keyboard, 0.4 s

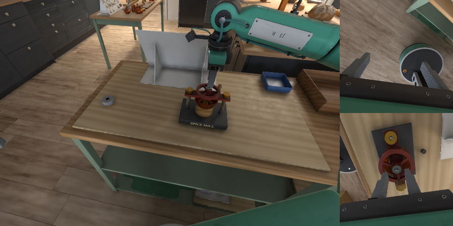R 149 325 476, 0 100 1, 20 -1 98, 35. L -489 334 205, 0 100 0, 98 0 21, 110. Base. Camera 525, 0 72 69, 100 0 0

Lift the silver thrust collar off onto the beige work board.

R> a1 f11 w1
